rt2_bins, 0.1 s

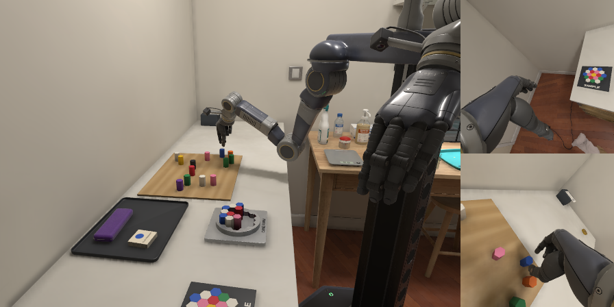R 154 -689 82, 0 0 -100, -36 -93 0, 16, tips 15 25 124, 15 69 125, 6 44 74, -10 40 66, -21 39 59. L 559 239 353, 0 0 -100, -100 0 0, 96, tips 15 12 123, 21 -106 124, 4 -106 125, -13 -107 122, -28 -104 102. Base. Camera 957 401 522, -58 -74 -34, -79 62 -1

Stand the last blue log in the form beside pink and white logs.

0 128 128 128 128 128 128 214 128 128 128 128 128 128 128 128 128 128 128 128 128 128 128 128 128 128 128 128 128 0 128 128 128 128 128 128 128 128 128 128 128 128 128 128 128 128 128 128
